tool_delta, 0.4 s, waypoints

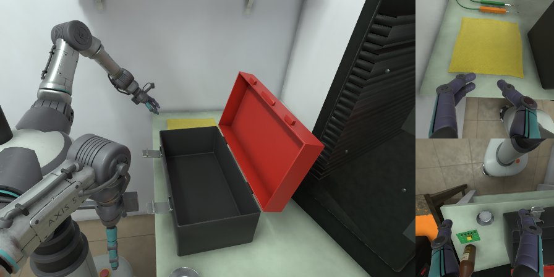R -130 412 278, 0 100 0, -18 0 98, 83, tips 0 -50 96, 8 49 97, -8 49 97. L -170 525 930, 66 74 10, 16 -1 -99, 28, tips 0 22 95, 8 -17 96, -8 -17 96. Camera 634, 4 57 82, 100 -6 0

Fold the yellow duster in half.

R503494501500500500500t500500500i500500500m500500500 L489483514501512500505t500500501i500495501m500495501
